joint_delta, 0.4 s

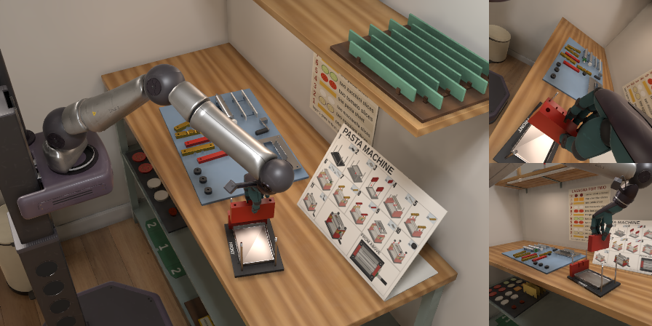R joints 40 59 -28 55 47 104 -144, 442 -365 215, -2 5 -100, 18 98 4, 15, tips 15 32 124, 21 62 125, 4 62 125, -12 61 122, -27 60 109. Torso joints 794. Base. Camera -47 -1334 1290, 33 68 -65, 90 -44 -1

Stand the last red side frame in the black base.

R568591511356509537514486t498518494i500491497m500494497r500497499l500500500
